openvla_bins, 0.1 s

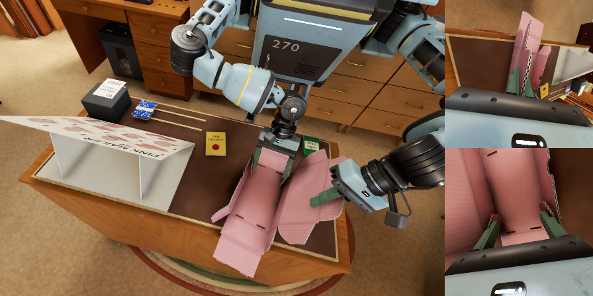R 150 64 672, -16 86 48, -90 -32 28, 85. L 221 129 496, -59 51 62, -76 -61 -21, 3. Base. Camera 625, 7 -58 -81

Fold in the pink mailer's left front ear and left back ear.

128 128 128 128 128 128 197 128 128 128 128 128 128 1 128 128 128
